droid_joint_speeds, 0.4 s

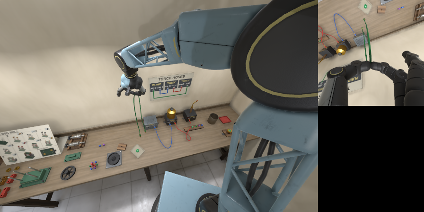R joints -31 14 25 99 -17 51 -32, 505 526 1380, 28 18 -94, -12 98 16, 0, tips 0 -12 159, 30 95 176, 0 8 161, -30 94 176. Torso joints 660. Base. Head 15 45. Camera 19 225 1814, 68 19 -71, 27 -96 0

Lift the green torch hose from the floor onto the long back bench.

[0.00, 0.00, 0.00, 0.00, 0.00, 0.00, 0.00, 1.00, 0.000, 0.000, 0.000, 0.000, 0.000, 0.000, 0.000, 0.000, 0.000, 0.000, 0.000, 0.000, 0.000, 0.000, 0.000, 0.000, 0.00, 0.00]
